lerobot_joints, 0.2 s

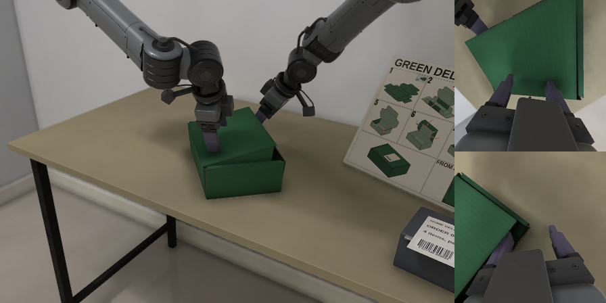R joints 40 11 -89 54 -28 -6 24, 443 46 81, 12 53 -84, 99 -4 11, 76. L joints 18 23 -107 96 54 -75 -21, 228 59 118, 42 9 -90, -86 -27 -43, 68. Torso joints 686. Base. Camera -539 -381 522, 79 42 -45, 48 -88 2
{"right_j1.pos": 40.1, "right_j2.pos": 11.4, "right_j3.pos": -88.9, "right_j4.pos": 53.9, "right_j5.pos": -28.0, "right_j6.pos": -5.7, "right_j7.pos": 23.5, "right_grip.pos": 81, "left_j1.pos": 17.6, "left_j2.pos": 22.5, "left_j3.pos": -106.6, "left_j4.pos": 95.8, "left_j5.pos": 54.1, "left_j6.pos": -75.1, "left_j7.pos": -20.5, "left_grip.pos": 72, "t1.pos": 685.5, "forward.pos": 0.0, "left.pos": 0.0, "turn_left.pos": 0.0}

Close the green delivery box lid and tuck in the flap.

{"right_j1.pos": 40.1, "right_j2.pos": 12.2, "right_j3.pos": -88.7, "right_j4.pos": 55.1, "right_j5.pos": -27.7, "right_j6.pos": -6.4, "right_j7.pos": 23.6, "right_grip.pos": 80, "left_j1.pos": 15.6, "left_j2.pos": 21.7, "left_j3.pos": -106.3, "left_j4.pos": 93.9, "left_j5.pos": 51.7, "left_j6.pos": -75.3, "left_j7.pos": -20.5, "left_grip.pos": 77, "t1.pos": 683.9, "forward.pos": 0.0, "left.pos": -0.1, "turn_left.pos": 0.0}
